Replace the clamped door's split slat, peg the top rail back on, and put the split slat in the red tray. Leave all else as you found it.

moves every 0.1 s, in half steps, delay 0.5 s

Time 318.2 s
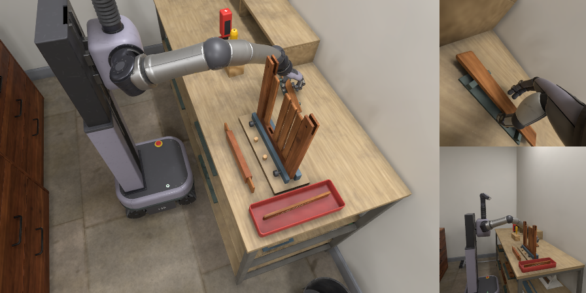C557 R573708461501600491599500515042t513512604i520566606m506567605r492534556e496630419

Ri500494500
Rt500504500i500494500m500495500
Rt500504500i500494500m500495500
Ri500494500m500495500
Rt500499500i500499500m500495500
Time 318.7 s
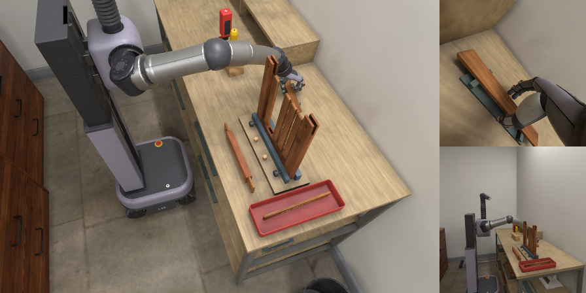C557 R573709461501600491599500515040t513513604i520565606m506566605r492534556e497631419

Rm500495500
Rt500502500i499497499m499500500
Rt501509499i499494499m500499499r500500499
Rt501514497i499493498m500497498r500500497
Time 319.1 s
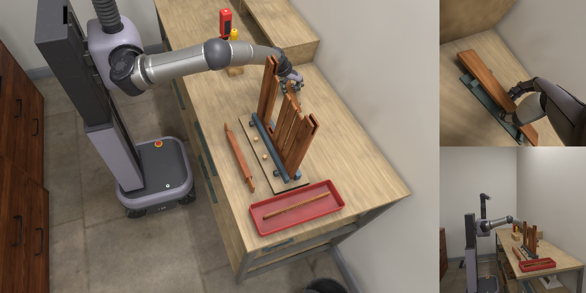C557 R573709461501600491599500515027t513519604i520558606m506560605r492534556e497631419

Rt501515496i499492498m500495498
R498496502
R498484502t501513497i499491498m500494498r500500498
R498466500502502500500r500500498
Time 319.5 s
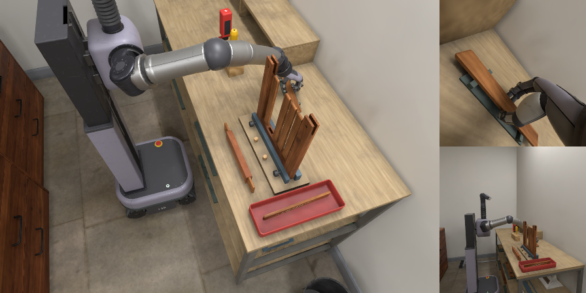C557 R573708461501600491599500515026t513518605i520556605m505556605r492534555e497631419

R495446495507506495500r500500498
R491430491513514492500
R488422486523524483500r500500498
R485418479530532478500
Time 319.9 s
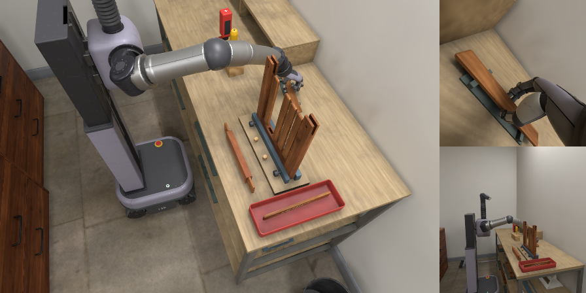C557 R573708461501600491599500515023t512520604i520556606m505556605r492534553e497631419

R479420477536538475500
R475418478540540474500t502514497r500501498
R470418481544542474500
R466416485546540477500
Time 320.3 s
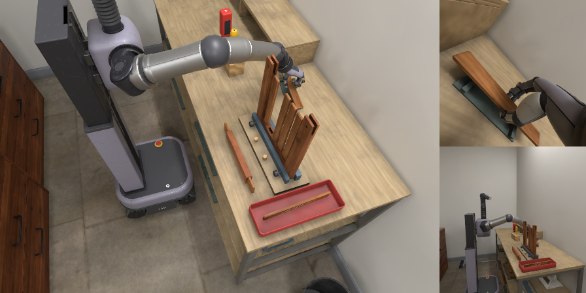C557 R573700460504600496599497511023t512520604i520555606m506556605r492534550e495627417

R457416491548538477500
R450416496548536477500m499495499r500501499
R441418505550534477500
R433422512552532478500
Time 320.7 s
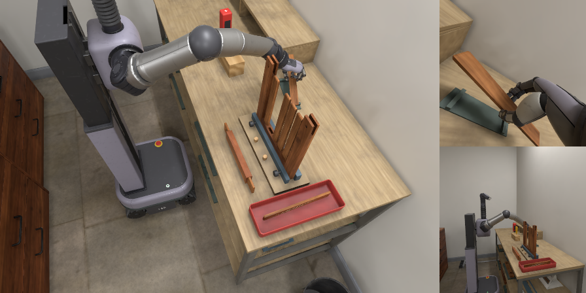C557 R571688457518598512598483489023t512520604i520555606m506556605r492535548e489616411

R428432521554530476500
R423440529554528476500
R418450536555526474500
R419460538553522474500
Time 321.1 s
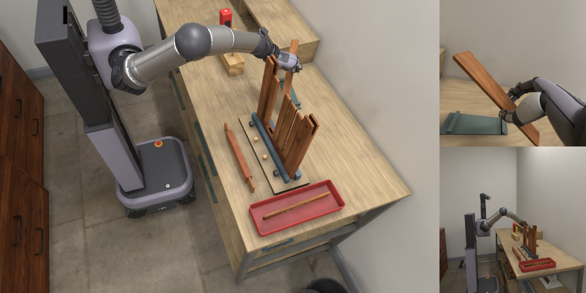C557 R565675456535588531590477463023t512520604i520555606m506556605r492536547e482608403

R439474531540516480500
hold
hold
R495496503
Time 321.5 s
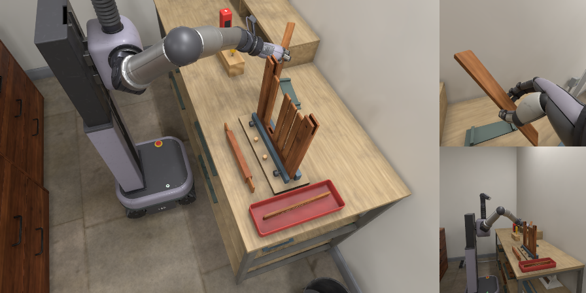C557 R554664459552571547579480443023t512520604i520555606m505556605r492536547e477606395

hold
hold
R475498516516506490500t502513497
R451498531533514481500t502512497i499492498
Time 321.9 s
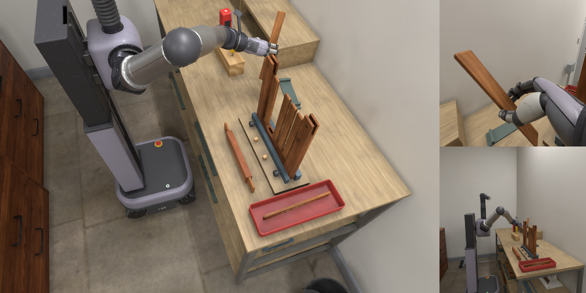C557 R546659464563555555572484433023t512520604i520555606m505556605r492536547e477606394

R431500544547520473500m500496498
R423502551552524467500t502511498
R423504553554526466500i499493498
R427506552552524467500
R446506538538518476500
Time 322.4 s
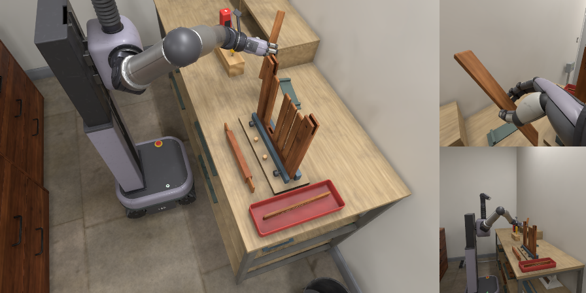C557 R545659464564553555571485432023t512520604i520555606m505556605r492536547e477606395

Rm500497499
hold
hold
hold
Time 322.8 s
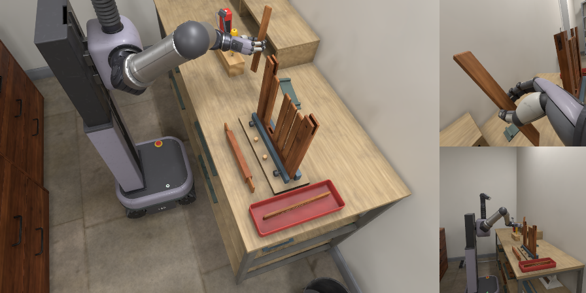C557 R535658471578527557560493421024t513519604i520555606m505556605r492536547e483608405

R498498502
hold
B498495500
B494486501
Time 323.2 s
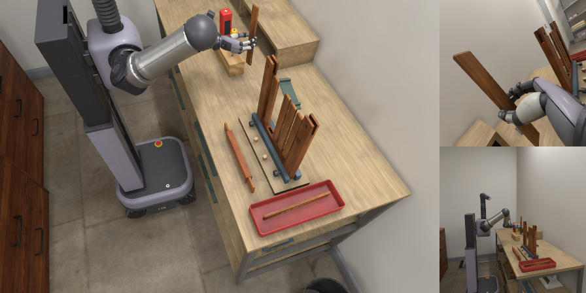C557 R529658476584509554554501416024t513519605i520555606m506556605r492536547e487611416

B489475502
B484466502
B481457502
B478450503
B476445503
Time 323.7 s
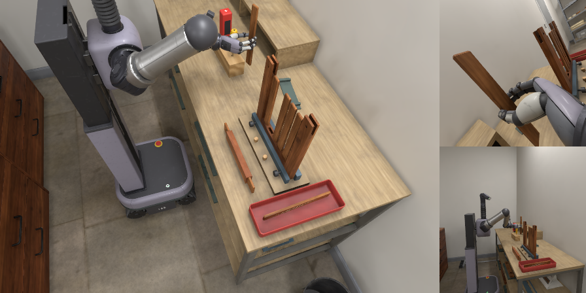C557 R528659476584509553554501416024t513519605i520555606m506556605r492536547e487611415

B474442503
B473440504
B473439504
B473440504
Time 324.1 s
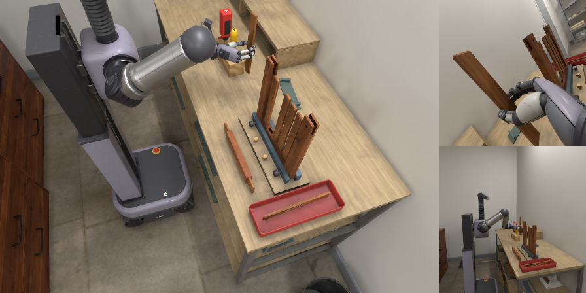C557 R526658461584509554554500416024t513519605i520555606m506556605r492536547e485611401

B474443503
B477448503
B480455503
B483463502
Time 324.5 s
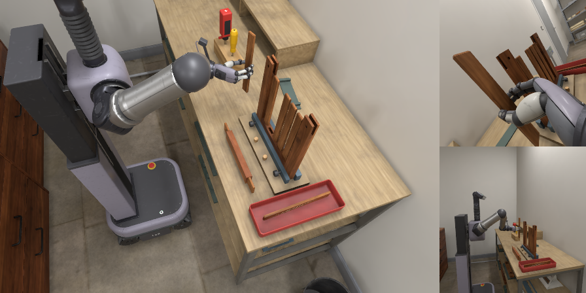C557 R523658435583509555555501416024t513519605i520555606m506556605r492536547e482611375

B487472501
B492481501
hold
hold
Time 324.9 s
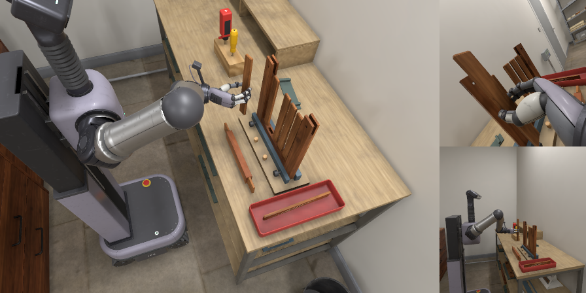C557 R519658409583509556556501417024t513519605i520555606m506556605r492536547e480611349

hold
hold
hold
hold
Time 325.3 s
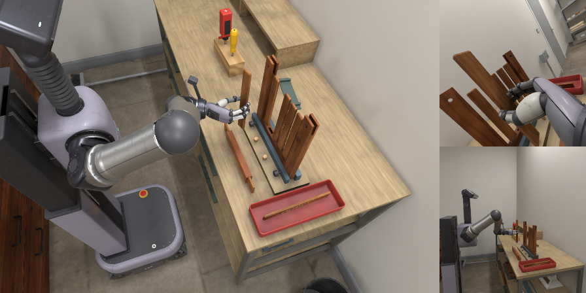C557 R518658395582509556556501417024t513519605i520555606m506556605r492536547e478611335

hold
hold
R536502505505522497500e503506537
R572508505507542493500e500510575
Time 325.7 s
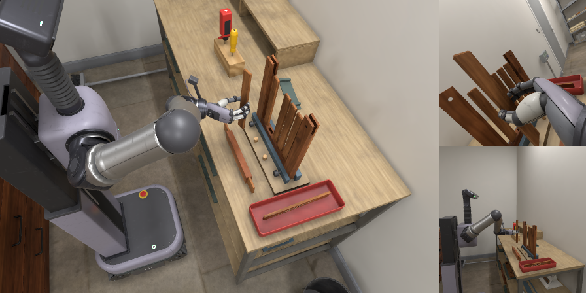C557 R518658396582509556556501417024t513519605i520555606m506556605r492536547e478611335

R590518509510552490500e495512603
R582526509510546490500e491516602
R555528508508532491500e494520578
R530528504
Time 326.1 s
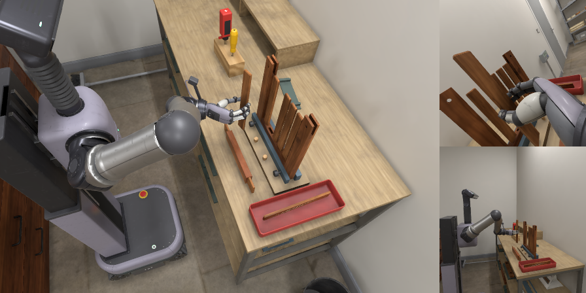C557 R518658396582509556556501417024t513519605i520555606m506556605r492536547e478611335

R514522503
R504514501
R502508500
hold
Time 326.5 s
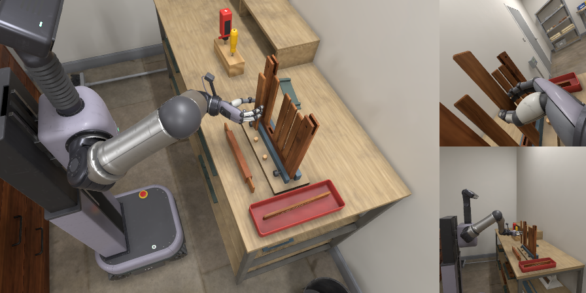C557 R530661396593503536536502407024t513519605i520555606m506556605r492536547e478613348

hold
hold
R515500505
R531502510502500498500
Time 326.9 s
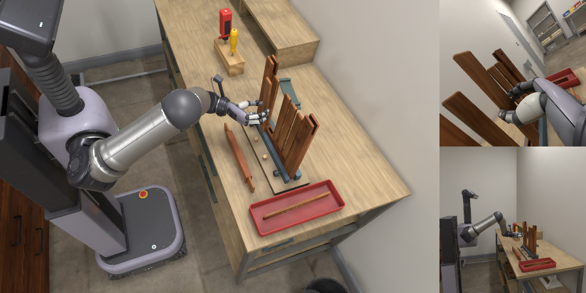C557 R535665396596501529529504404024t513519605i520555606m506556605r492536547e478616354

R536506513
R530508514
R520506512500500498500
R511504508
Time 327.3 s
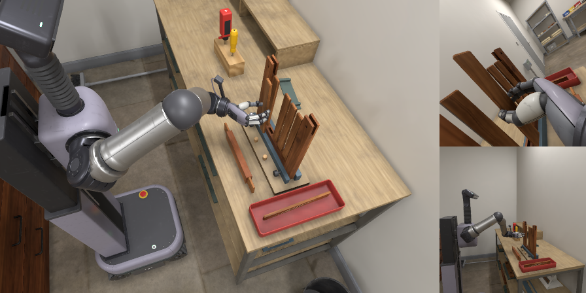C557 R535665396596501529529504404024t513519605i520555606m506556605r492536547e479616354

hold
R502500502500500498500
hold
hold
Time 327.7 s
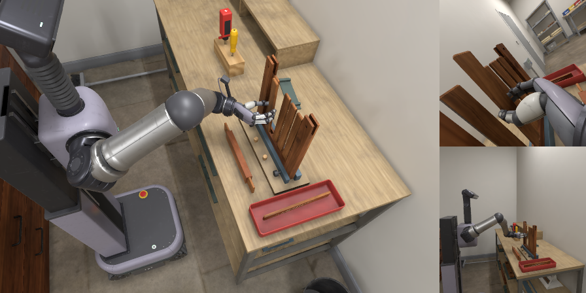C557 R540666398596500529529505404024t513519605i520555606m506556605r492536547e480619355

hold
R498498500500502500500
R498500498t503511498i498492498m500498500
R500504498
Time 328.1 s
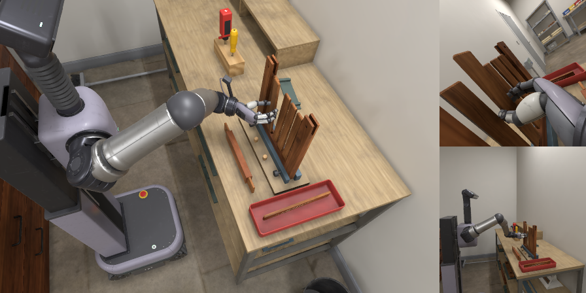C557 R542667399596499529529504404024t513519605i520555606m506556605r492536547e480620356

R505508497
R507510497
R505510497
R502508500
R498506502500500502500
Rt500511497
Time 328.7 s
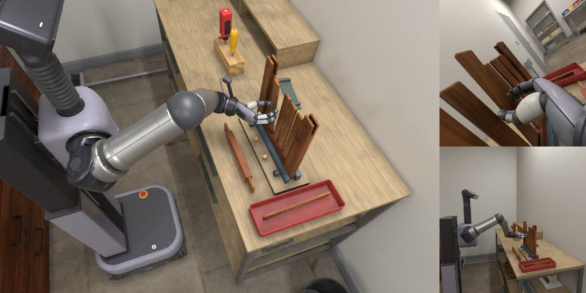C557 R542667398596499528528504404024t513519605i520555606m506556605r492536547e480620356

R498504502499500504500
hold
hold
Rt498511498
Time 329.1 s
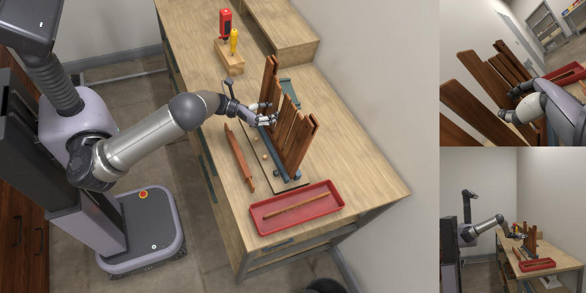C557 R543669398596498528528504404024t514519605i520555606m506556605r492536547e481622357

hold
hold
R500498502
R500492502
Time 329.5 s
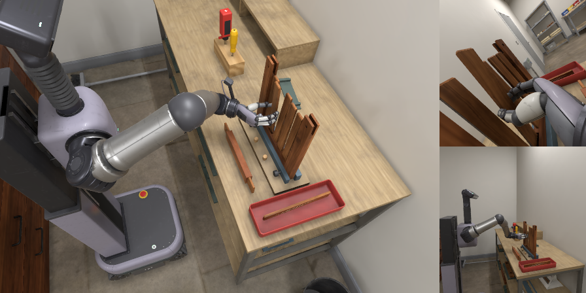C557 R543669398596499528528504404024t515519604i520555606m506556605r492536547e481622357

R496490501500500500500
R491490502500500498500
hold
R491494502
R494496501500500498500
hold
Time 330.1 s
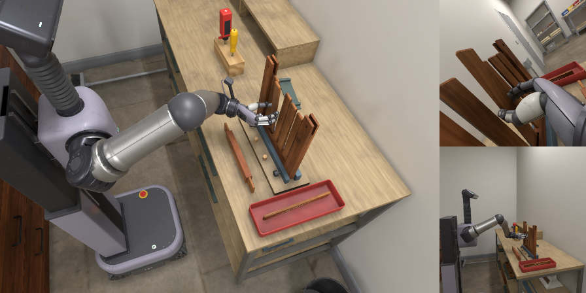C557 R543669398596500528528505404024t514519605i520555606m506556605r492536547e480621356

R498498500
Ri500493498m499496499
hold
hold
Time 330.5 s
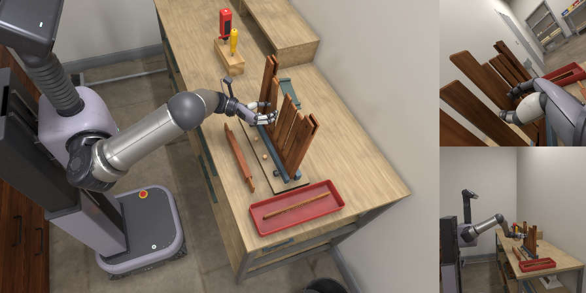C557 R542668398596499528528505404024t511519604i519555606m506557606r492536547e480621356

hold
hold
hold
Rt503511498m500496498
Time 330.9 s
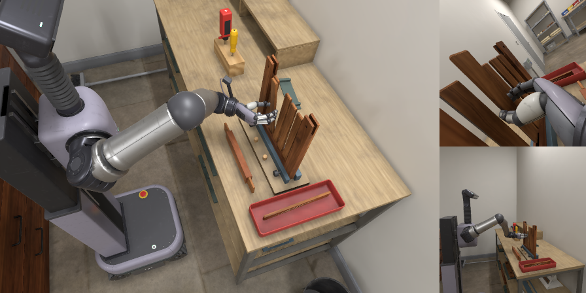C557 R542667398596499528528505404024t511519604i520555606m506557606r492536547e480621356

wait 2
R498496500503498505500
R498494500507496507500
R498494500508494510500
hold
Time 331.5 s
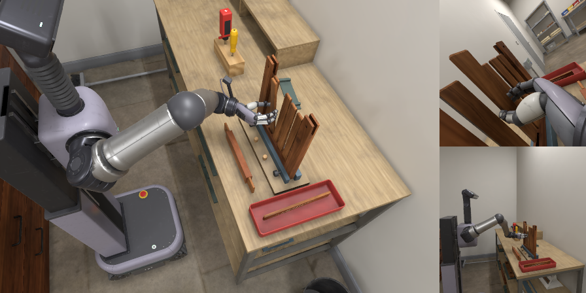C557 R542668398596499528528505404024t512519605i520555606m505556605r492536547e480621356

hold
R498498502
hold
hold
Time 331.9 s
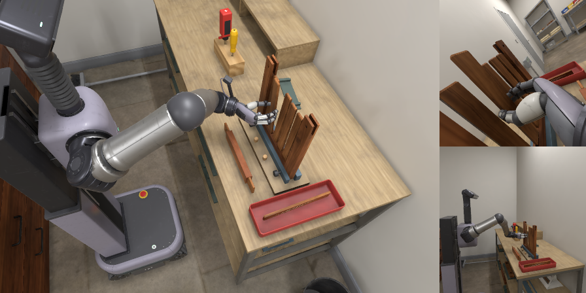C557 R542667398596500529529507405024t513519605i520555606m505556605r492536547e480620355

R498500502498500498500
R500502502497502495500
R502506502
R504508501
R504510499
R504510499
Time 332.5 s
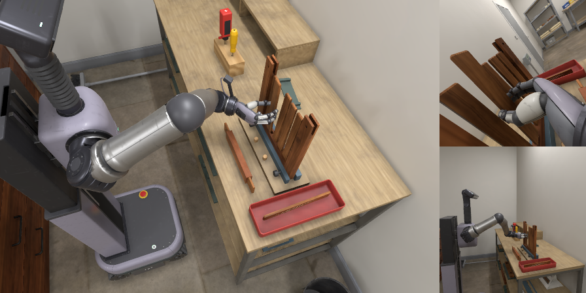C557 R542667398595502531530510405024t513519605i520555606m505556605r492536547e480619354

R502508500
R500508502500500502500
hold
hold
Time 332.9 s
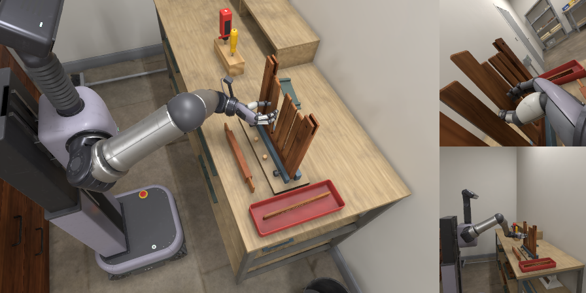C557 R542668398595501530530508405024t513519605i520555606m505556605r492536547e480620355

Rt498511498m500497500
hold
hold
R498498500
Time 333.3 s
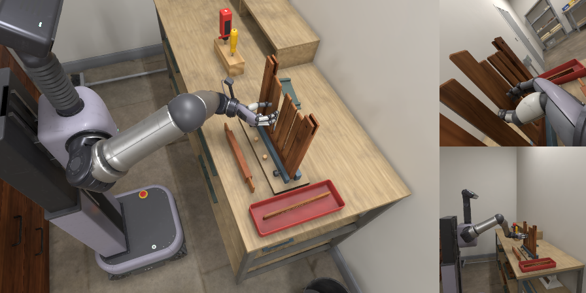C557 R543669398595500530530508405024t514519605i521555606m505556605r492536547e481621355

R498494500
R496490501
R492488500500500498500
hold
R492492500
hold
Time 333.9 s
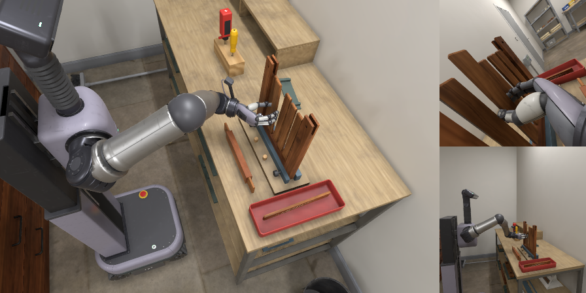C557 R542669398595501530530508405024t514519605i521555606m505556606r492536547e481621355

hold
hold
Rt502511498i498493498m500496498
R498498502
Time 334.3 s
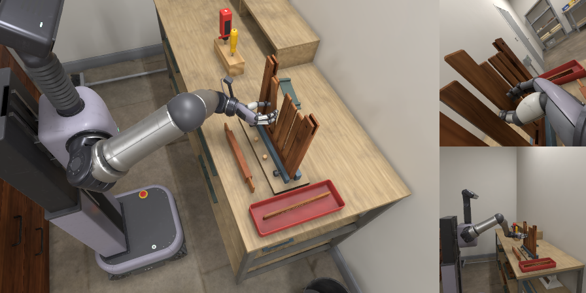C557 R542668398595501530530508405024t511519605i521554606m505557606r492536547e480620355

R498496502505496505500
R496496501509494508500
R496496499510494510500
R496498499509496508500
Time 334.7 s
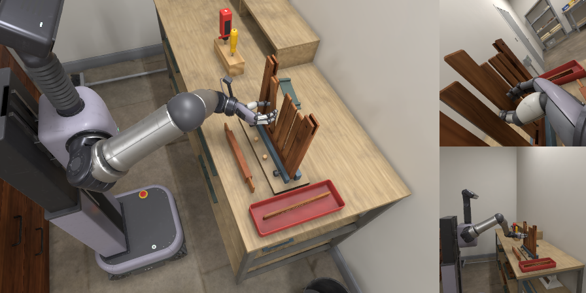C557 R541668398595500530530508405024t511519605i521554606m505557606r492536547e480620355

R498498500
R498498500502498502500
hold
hold
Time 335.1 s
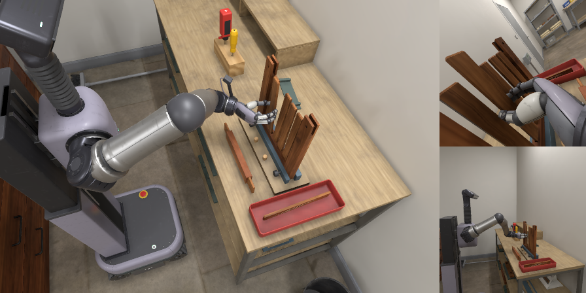C557 R541667399595502532531511406024t512519605i520554606m506557605r492536547e480619354

hold
R500498502501504496500
R500498502499506494500
R500498502499508494500
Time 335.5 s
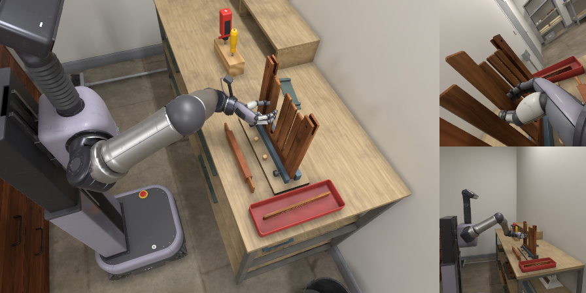C557 R541667399594504533532515407024t512519605i520554606m506557605r492536547e480618352

R500498500
hold
R500498500498502498500
hold
hold
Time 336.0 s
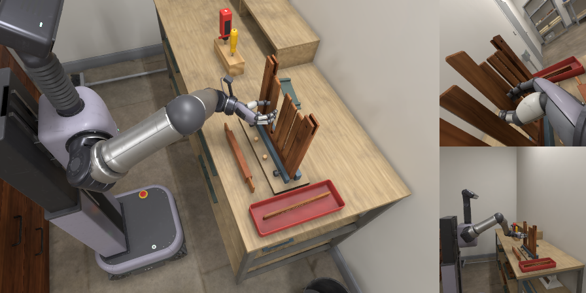C557 R541667399595503532531515406024t512519605i520554606m506557605r492536547e480619352

hold
R498502500500498500500
R498504500t503511498
R500508498500496500500
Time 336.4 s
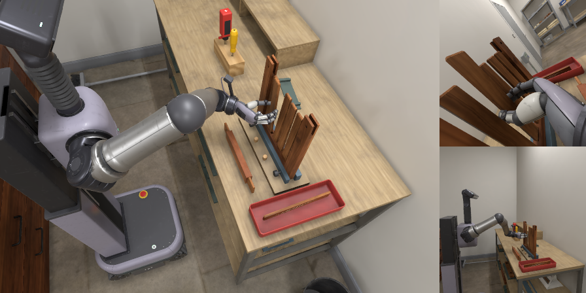C557 R542667398595501530529513405024t512519605i520554606m506557605r492536547e480619353

R502510498
R504510499
R504510499
R502508500
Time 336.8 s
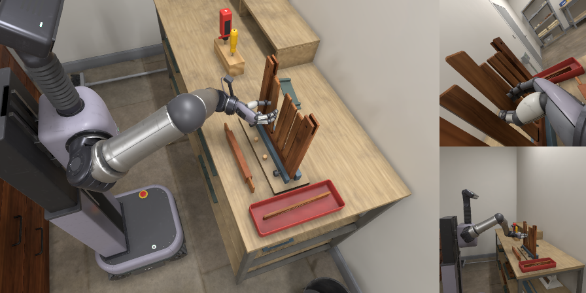C557 R542667398595501530529513405024t512519605i520554606m506557605r492536547e480620354

R500508502500500502500t500511497
hold
Rt498511497
R498506502
